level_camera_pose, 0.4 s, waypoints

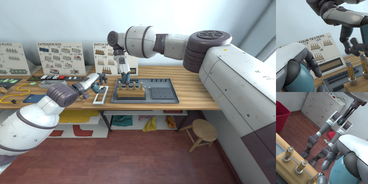R -80 391 484, -2 100 -1, 23 0 -97, 5, tips 24 40 133, 26 76 135, 9 54 93. L -217 410 471, 39 80 45, -7 51 -85, 10, tips 24 -36 133, 26 -80 135, 9 -54 93. Base. Head 0 45. Camera 544, 0 71 71, 100 0 0
R480598371498600499523500403005t500500500i500500500m500500500 L446603368539580545493551415010t500500500i500500500m500500500 B500500500 E500500

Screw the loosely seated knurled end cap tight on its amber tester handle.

R480597371501600500541499409005m500500499 L446603368539580545493551415011
